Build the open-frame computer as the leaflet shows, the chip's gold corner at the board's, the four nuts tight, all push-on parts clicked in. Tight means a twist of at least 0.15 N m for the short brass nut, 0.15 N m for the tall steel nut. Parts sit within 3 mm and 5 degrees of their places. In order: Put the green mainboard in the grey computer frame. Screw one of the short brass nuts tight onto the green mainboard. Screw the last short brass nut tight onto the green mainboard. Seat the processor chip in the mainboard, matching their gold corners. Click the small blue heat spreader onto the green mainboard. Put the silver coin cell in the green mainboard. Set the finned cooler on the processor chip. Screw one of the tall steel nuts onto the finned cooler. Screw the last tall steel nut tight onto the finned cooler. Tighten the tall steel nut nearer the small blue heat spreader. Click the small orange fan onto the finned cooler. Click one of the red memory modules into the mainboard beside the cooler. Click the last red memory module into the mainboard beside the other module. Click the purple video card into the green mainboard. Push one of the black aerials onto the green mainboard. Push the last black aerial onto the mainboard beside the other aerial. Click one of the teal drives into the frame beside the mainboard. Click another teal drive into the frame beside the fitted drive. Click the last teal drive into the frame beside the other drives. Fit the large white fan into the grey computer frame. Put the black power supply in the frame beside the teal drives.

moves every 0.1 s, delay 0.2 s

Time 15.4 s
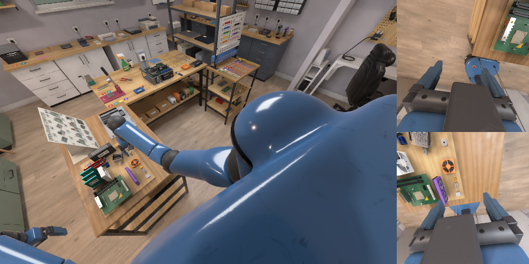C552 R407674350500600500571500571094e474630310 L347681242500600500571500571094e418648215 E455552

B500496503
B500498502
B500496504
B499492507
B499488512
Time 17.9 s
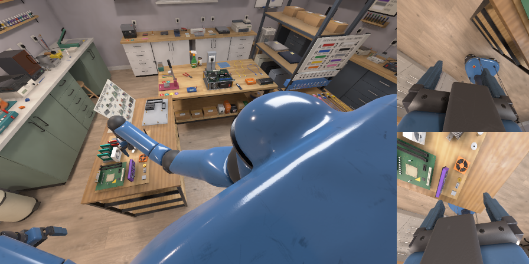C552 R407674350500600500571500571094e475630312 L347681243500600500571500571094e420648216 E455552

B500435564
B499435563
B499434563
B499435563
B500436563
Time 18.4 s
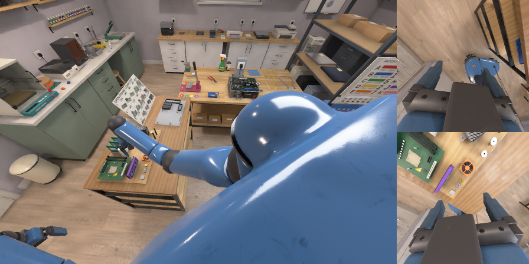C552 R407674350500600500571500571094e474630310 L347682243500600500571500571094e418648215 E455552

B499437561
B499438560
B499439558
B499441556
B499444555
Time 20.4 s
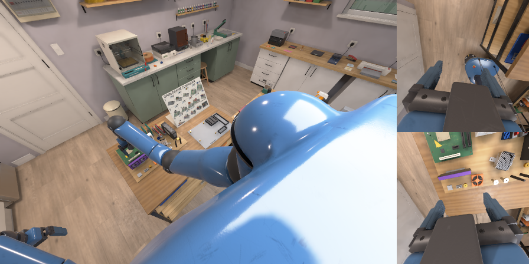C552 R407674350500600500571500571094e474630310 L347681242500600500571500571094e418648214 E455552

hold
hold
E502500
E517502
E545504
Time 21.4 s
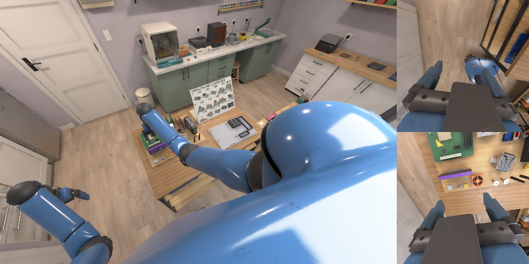C554 R459673377500600500592500539094e506629314 L363681300500600500592500539094e418647248 E477554

hold
hold
hold
hold
hold
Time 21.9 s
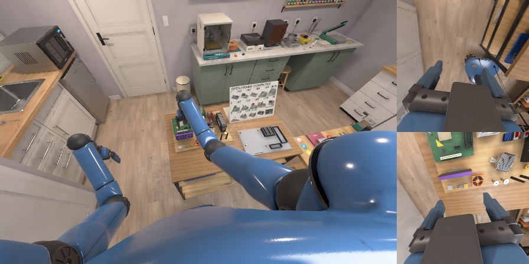C555 R482673382500600500597500524094e519629313 L375680320500600500597500524094e421647260 E486555

hold
R504501495 L495499500501499501460
R509502489500501500500 L488498500502497502460
R517505480500502500500 L475497499501494500460
R524507472501503500500 L463496498499491499500
R529509466503504501500 L454494498499488499460
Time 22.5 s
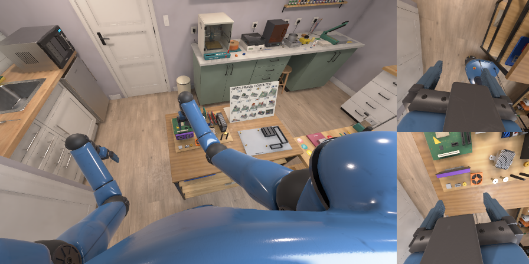C555 R486674377500600500597500523094e522634308 L369680320499600501596500529086e418646261 E486555

R531509463504504502500 L450494498499487500473
R532510462504504502500 L449494498500487500500
R533510461503504502500 L448494499500487500500
R533510462502504501500 L448493499500487501500
R533510462501505500500 L449493499500487501500
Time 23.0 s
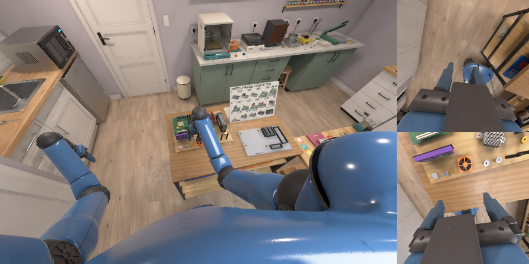C555 R503679357497600507599502515094e536650285 L341677320501600500586499551044e400634269 E486555

R533510461500505500500 L452494499500488501500
R533510461499504500500 L458495499500490501500
R533510461498504499500 L470496499501492501500
R533510461498504498500 L482497500501495501500
R534510461497504498500 L492498500
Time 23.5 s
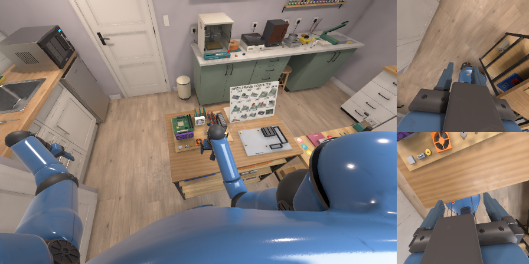C555 R524685333497600508600502506094e548655260 L317674319500600500573500569044e383615273 E486555

R534510461496504499500
R531509463496504499500
R526508468496503498500
R518506477497502499500
R511503487498502499500 L500501501
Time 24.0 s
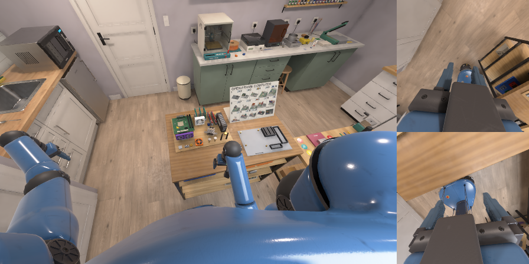C555 R540690314500600501600500499094e552653238 L315674319500600500572500569044e381613274 E486555

R505501494
hold
hold
hold
B500499500
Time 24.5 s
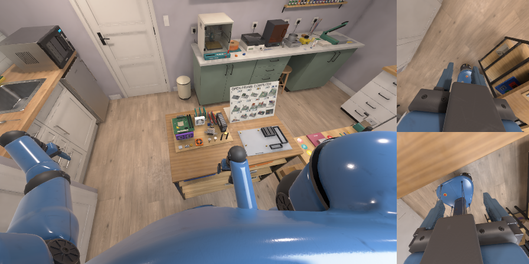C555 R542690311500600500600500498094e553653234 L315674319500600500572500569044e381613274 E486555

B502495496
R501500500 B505487489
B508478481
R504502503 B510469474
B513460467
B515453462
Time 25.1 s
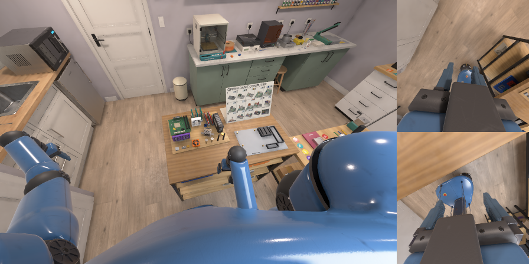C555 R543690312501600500600499498094e555653236 L316675320500600501572499569044e383613275 E486555

B517447457
B518443453
B519440449
B519438448
B519437448
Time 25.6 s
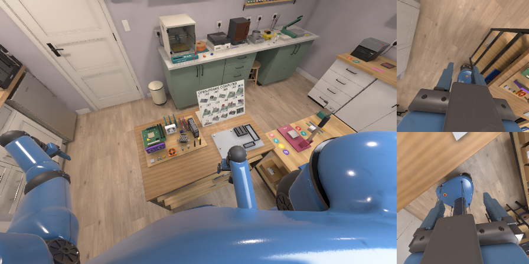C555 R542690311500600500600500498094e556653235 L316674319500600500572500569044e386612278 E486555

B519438448
B519441450
B518444453
B516449458
L498500497 B514456463
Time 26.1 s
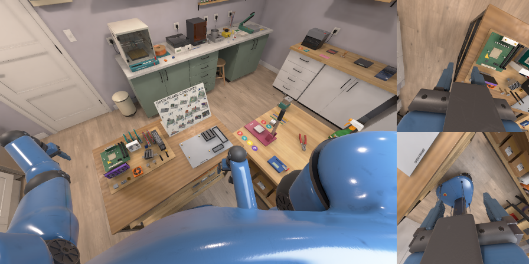C555 R542691311500600500600500498094e555653235 L315674319500600500572500569044e384612277 E486555

B512464469
B510471475
B507480482
B504489490
hold
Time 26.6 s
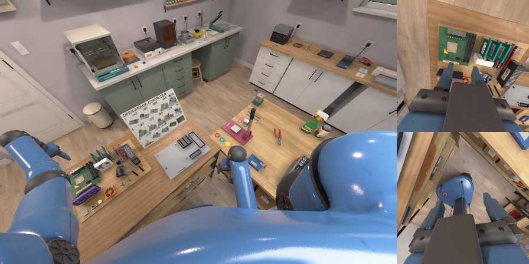C555 R541691311500600500600500498094e551653234 L315674319499600500572500569044e380613273 E486555

hold
hold
hold
hold
hold
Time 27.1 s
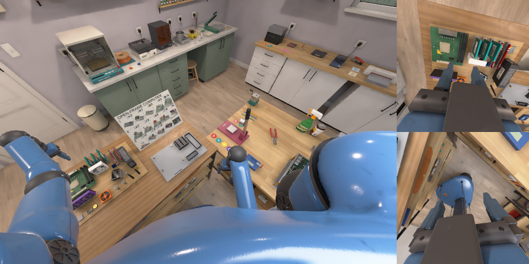C555 R542690311501600500600499498094e553653235 L316674319500600500572500569044e382613274 E486555

hold
hold
hold
hold
E507499
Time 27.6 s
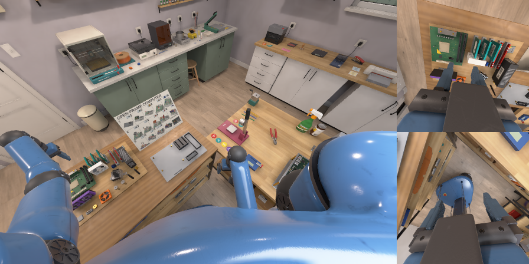C555 R542690311500600500600500498094e552653234 L315674319500600500572500569044e381613274 E486555

E529497
E561494
E589492
E604491
E598492
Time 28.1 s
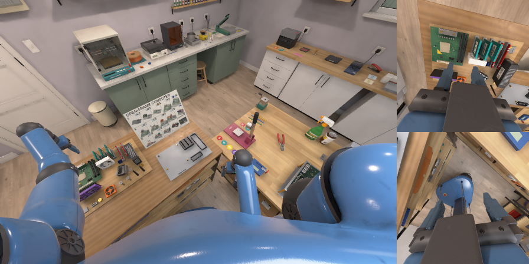C554 R558691300500600500597500477094e552653223 L338674356500600500585500552044e393613298 E498554

E574494
hold
hold
hold
hold
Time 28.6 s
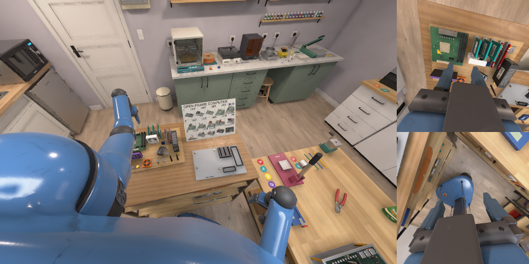C552 R579691274500600500582500443094e546654205 L394675406500600500598500518044e425614331 E519552

hold
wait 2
R500501500 L500501500
R500505500e500505500 L500505500e500505500
R500511500e500512500 L500510500e500512500
R500516500e500518500 L500516500e500518500
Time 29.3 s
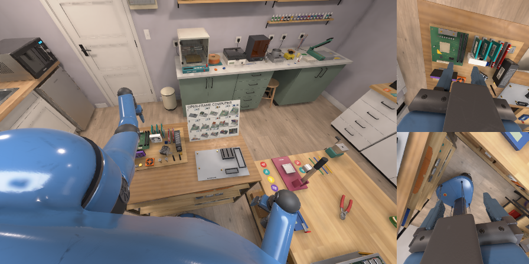C552 R580692273500600500582500442094e546654204 L396675407500600500599500517044e426614332 E520552

R500520500e500520500 L500521500e500520500
R500525500e499520499 L500525500e500520500
R500525500e499520499 L500524500e500520500
R500521499e500520499 L500521500e500520500
R500519499e500520500 L500519500e500520500
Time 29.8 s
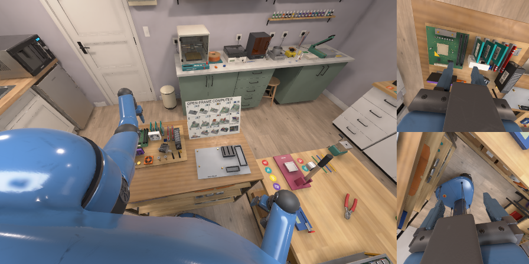C552 R580693273500600500582500442094e545653204 L396677407500600500599500517044e426613332 E520552

R500519500e500520500 L500519500e500520500
R500520500e500520500 L500520500e500520500
R500520500e500520500 L500520500e500520500
R500520500e500520500 L500520500e500521500
R500519500e500520500 L500519499e500521500
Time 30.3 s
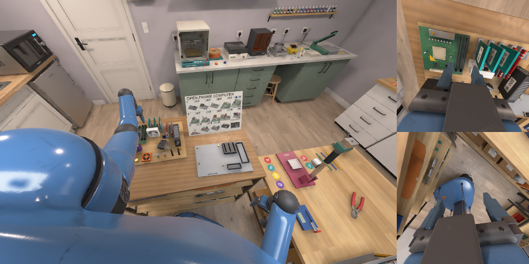C552 R580693273500600500582500442094e545653204 L396677407500600500599500517044e425613332 E520552

R500519500e500520500 L500518499e500520500
R500519500e500520500 L500519500e500520500
R500520499e500520500 L500520500e500520500
R500520500e500520500 L500520500e500520500
R500518500e500520500 L500518500e500520500
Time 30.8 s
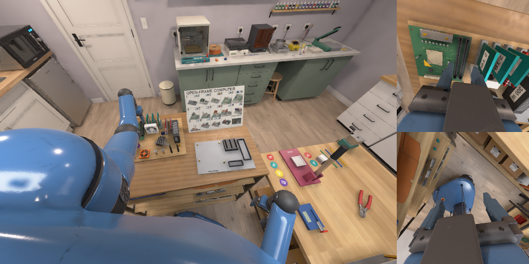C552 R580693273500600500582500442094e545653204 L396677407500600500599500517044e425613332 E520552

R500514500e501520501 L500514500e500521500
R500509500e501515501 L500509500e500516500
hold
hold
hold
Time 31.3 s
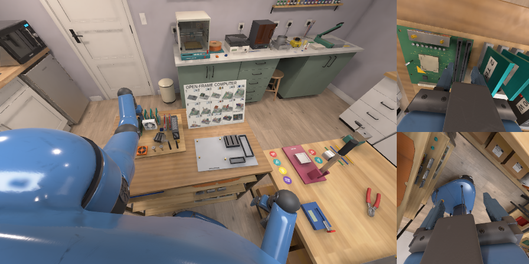C552 R579691273500600500582500442094e546654204 L396675407500600500599500517044e426614332 E520552

hold
hold
L498506499
L496512499
L496514500500499500500
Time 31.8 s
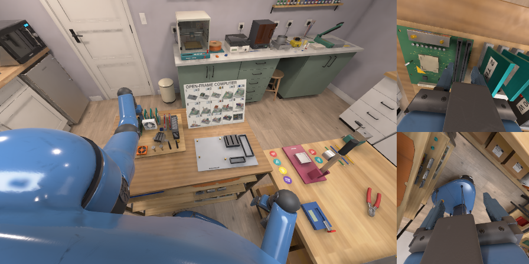C552 R579691273500600500582500442094e546654204 L396676407500600500599500517044e425613332 E520552

L498513500
L499508500
hold
hold
L500500499500500500460
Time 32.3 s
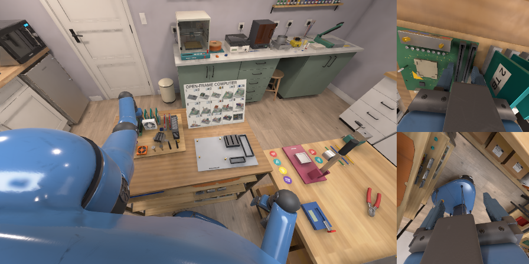C552 R579691273500600500582500442094e546654204 L395681407500600500598500518044e424611333 E520552

L500500499500500500460
L500500500500500500460
hold
L500499500500500500464
hold
hold
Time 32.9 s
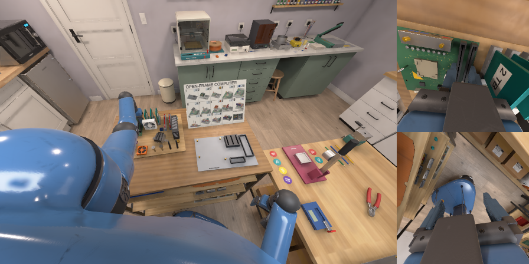C552 R580691273500600500582500442094e546654204 L395682406500600500598500518031e424612333 E520552

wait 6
L501498500
hold
hold
hold
R500498499 L500496500
R500491499e500491500 L500490500e501493499
R501483499e500483500 L500482500e501484499
R501479500e500479501 L499477499e501481499
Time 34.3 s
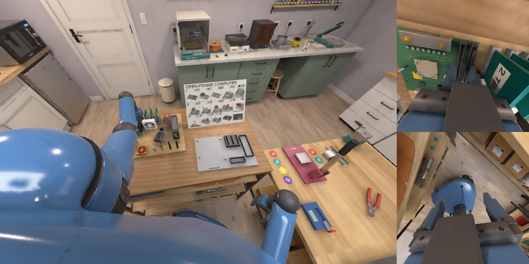C552 R579691273500600500582500442094e546653204 L395681407501600500598499518031e424611333 E520552

R500479499e500480500 L500476499e501482499
R500483499e500480499 L500481500500500501500e501481500
R500491500e500487499 L500490500e500487500
hold
hold
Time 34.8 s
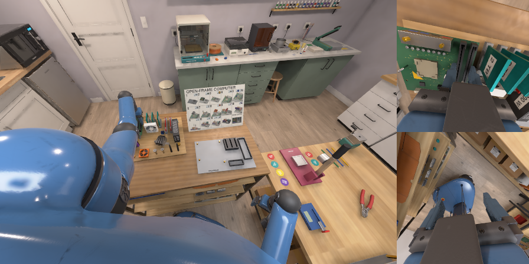C552 R580691273500600500582500442094e546653204 L395681407500600500598500518031e425612333 E520552

hold
hold
L500491500
R500500499 L501483499
L504472498
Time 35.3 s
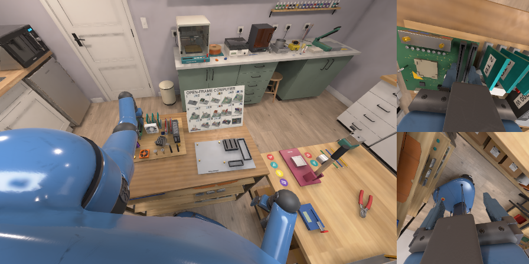C552 R580691273500600500582500442094e546654204 L395681406500600500598500518031e425612333 E520552

L508464497
L518466494
L529474490
L540485487500501501500
L548492485501501501500
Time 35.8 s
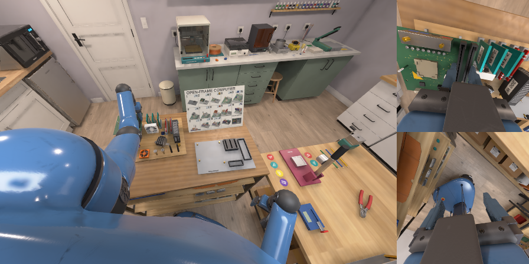C552 R580691273500600500582500442094e546654204 L403665404500600501598500518031e429619329 E520552

L552497485505501501500
L552498485509501502500
L552499485509501501500
L551499485507501500500
L551499485506501499500
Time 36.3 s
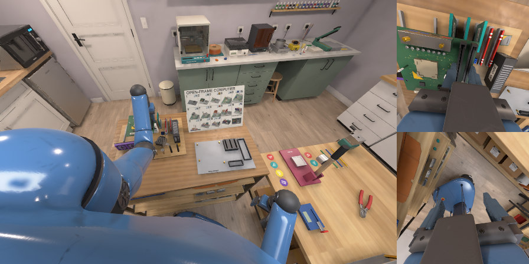C552 R579692273500600500582500442094e546654204 L430662396498599512599500516031e444636317 E520552

L552499485505501499500
L553499485504501499500
L553499484504501498500
L552498484503501497500
L552498484501501497500
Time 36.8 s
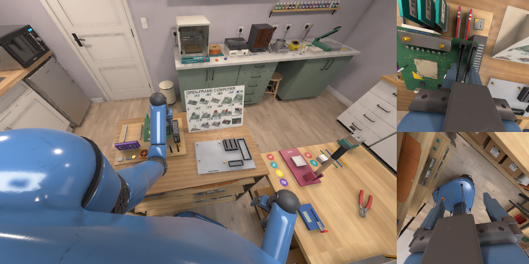C552 R579692273500600500582500442094e546654204 L459662388500598522599496515031e456644305 E520552

L552499484500502497500
L552499484500502497500
L552499483500501498500
L552500483499501498500
L551504483498501498500
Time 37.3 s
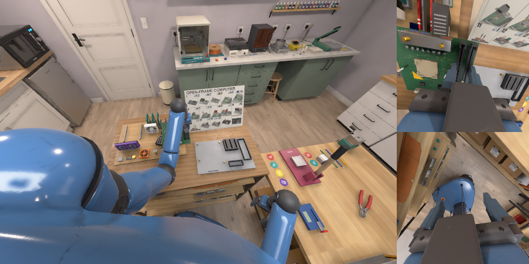C552 R579692273500600500582500442094e546654204 L486662380506597523599491513031e465646300 E520552

L550510484497501498500
L547517484494501500500
L544523484491501503500
L542527483489501505500
L541528483488501506500
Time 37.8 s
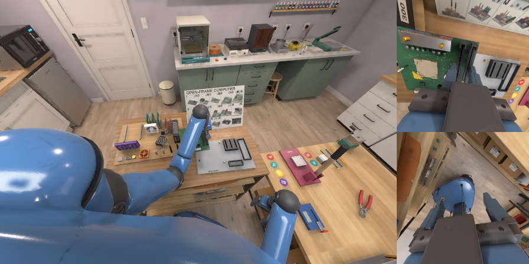C552 R579692273500600500582500442094e546654204 L513668371508598515599490512031e476645299 E520552

L538526485491501505500
L532523488496501503500
L521519492
L510512496500500501500
L503505499
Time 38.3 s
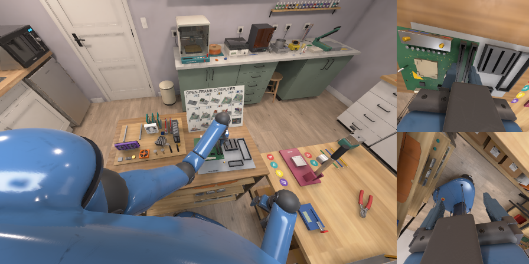C552 R579692273500600500582500442094e545654204 L534685362500600500599500512031e485640301 E520552

hold
hold
hold
hold
hold
L499499499
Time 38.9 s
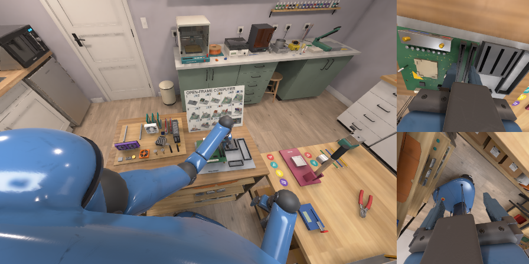C552 R579692273500600500582500442094e545654204 L535686362500600500599500512031e486640301 E520552

hold
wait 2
L499502500
L498505500
L498505499
L499503500
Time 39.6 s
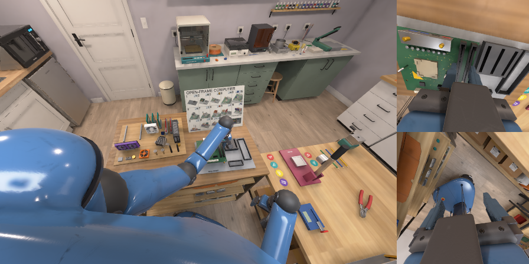C552 R579692273500600500582500442094e545654204 L535688362500600500599500512031e486641300 E520552

L500503500
L500503500
L500503499
L500504499
L499504500
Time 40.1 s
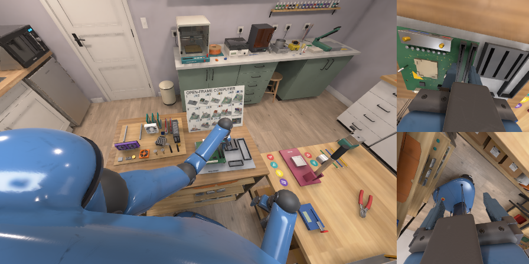C552 R579692273500600500582500442094e545654204 L535690362500600500599500512031e485641300 E520552

L499503500
L500501500
hold
hold
L500502500500500500510
hold
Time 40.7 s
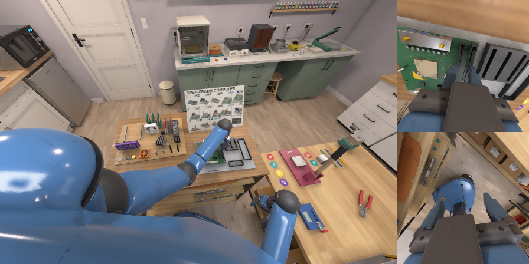C552 R579692273500600500582500442094e546654204 L535692363500600500599500512031e485641300 E520552

hold
hold
hold
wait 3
L500495499
L500487499
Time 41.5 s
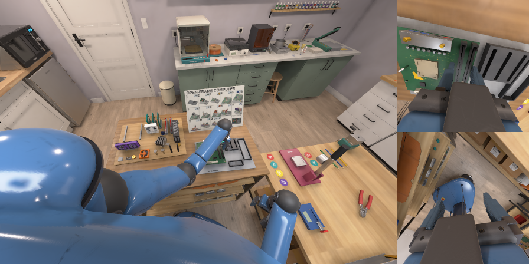C552 R579692273500600500582500442094e546654204 L535692363500600500599500512040e485641300 E520552

L499476501
L494469501500500500492
L482471502502498499500
L468478505503496497500
L457484507505496496500
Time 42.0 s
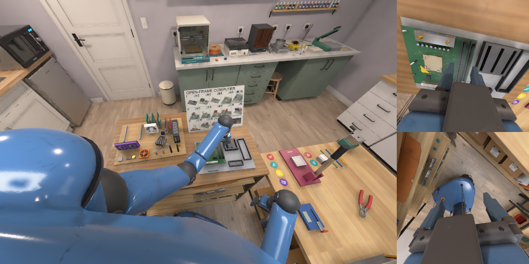C552 R579692273500600500582500442094e545654204 L531679363501600502599499513038e484641300 E520552

L452487508508495496500
L449487509508495497500
L449487509508495497500
L449488508507494498500
L449488508506494499500
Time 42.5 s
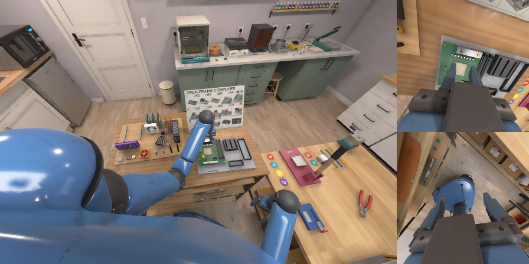C552 R580691273500600500582500442094e546654204 L505671367508598516597489521033e470649294 E520552

L449487509506495500500
L448487509506495501500
L451491507504495502500
L457497506501495503500
L470511504498496502500
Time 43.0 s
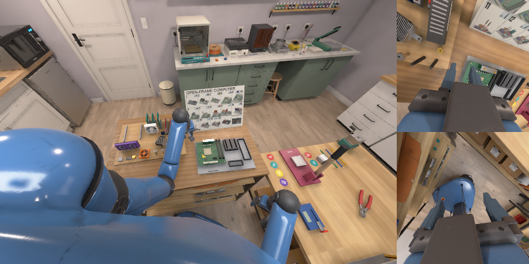C552 R579692273500600500582500442094e546654204 L479665371507596526595485529033e460651290 E520552

L483524501496498502500
L493531499493499502500
L499532498490500502500
L500530497488500502500
L500527496487500502500
